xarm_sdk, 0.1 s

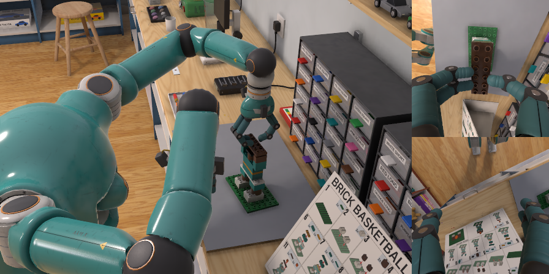R 366 -102 278, 0 1 -100, 9 100 1, 126, tips 0 -75 146, 12 74 147, -12 74 147. L 476 272 185, -2 -1 -100, 90 43 -2, 19, tips 0 19 129, 12 -18 130, -12 -18 130. Base. Camera 446 -827 955, -8 82 -57, 100 9 -1
right.set_servo_cartesian([366.4, -101.9, 277.8, 179.6, 0.0, 174.7])
right.set_gripper_position(850)
right.move_thumb(0.0, -74.9, 145.6)
right.move_index(11.5, 73.6, 146.7)
right.move_middle(-11.5, 73.6, 146.7)
left.set_servo_cartesian([475.6, 272.4, 185.5, -178.8, 0.0, 115.4])
left.set_gripper_position(131)
left.move_thumb(0.0, 18.9, 128.8)
left.move_index(11.5, -17.6, 130.1)
left.move_middle(-11.5, -17.6, 130.1)
base.move(0.0, 0.0, 0.0)

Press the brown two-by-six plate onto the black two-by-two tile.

left.set_servo_cartesian([476.8, 270.8, 184.5, -179.1, 0.0, 115.4])
left.set_gripper_position(99)
left.move_thumb(0.0, 16.9, 129.8)
left.move_index(11.5, -13.9, 130.6)
left.move_middle(-11.5, -13.9, 130.7)
